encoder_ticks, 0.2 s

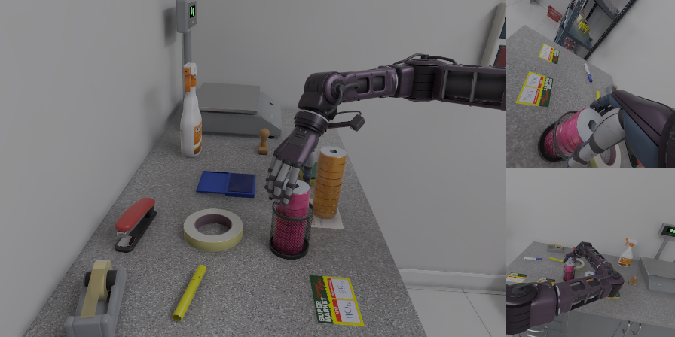R joints 75 60 -77 96 -83 56 154, 519 -199 135, 2 0 -100, 54 84 1, 81, tips 13 -8 104, 18 86 105, 4 86 106, -11 87 102, -23 84 88. Torso joints 755. Camera 594 453 499, 1 -90 -44, -100 -4 5
2898,2727,1172,3145,1105,2684,3795,81,13,-8,104,18,86,105,4,86,106,-11,87,102,-23,84,88,755

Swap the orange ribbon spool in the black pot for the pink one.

2935,2726,1192,3133,1127,2728,3804,81,13,-8,104,18,87,105,4,87,105,-11,87,102,-24,86,87,755
